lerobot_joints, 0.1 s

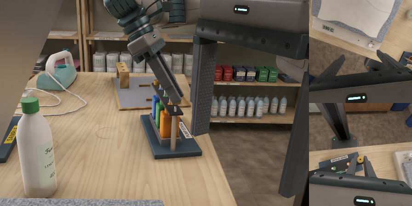R joints 84 -8 -78 67 -67 99 -87, 481 202 1029, -52 13 -84, 24 97 0, 24. L joints 108 86 -88 104 96 -109 49, 444 598 1110, 0 0 -100, 50 -86 0, 128. Torso joints 720. Base. Camera 545 895 1278, -1 -93 -36, -100 0 3
{"right_j1.pos": 84.5, "right_j2.pos": -8.3, "right_j3.pos": -78.2, "right_j4.pos": 67.1, "right_j5.pos": -67.4, "right_j6.pos": 98.9, "right_j7.pos": -86.8, "right_grip.pos": 19, "left_j1.pos": 108.0, "left_j2.pos": 86.0, "left_j3.pos": -87.5, "left_j4.pos": 103.6, "left_j5.pos": 96.0, "left_j6.pos": -109.4, "left_j7.pos": 48.8, "left_grip.pos": 100, "t1.pos": 720.3, "forward.pos": 0.0, "left.pos": 0.0, "turn_left.pos": 0.0}

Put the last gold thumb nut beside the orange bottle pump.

{"right_j1.pos": 84.5, "right_j2.pos": -8.2, "right_j3.pos": -78.4, "right_j4.pos": 67.4, "right_j5.pos": -67.7, "right_j6.pos": 98.7, "right_j7.pos": -86.7, "right_grip.pos": 13, "left_j1.pos": 108.0, "left_j2.pos": 86.1, "left_j3.pos": -87.5, "left_j4.pos": 103.6, "left_j5.pos": 96.0, "left_j6.pos": -109.3, "left_j7.pos": 48.7, "left_grip.pos": 100, "t1.pos": 720.4, "forward.pos": 0.0, "left.pos": 0.0, "turn_left.pos": 0.0}
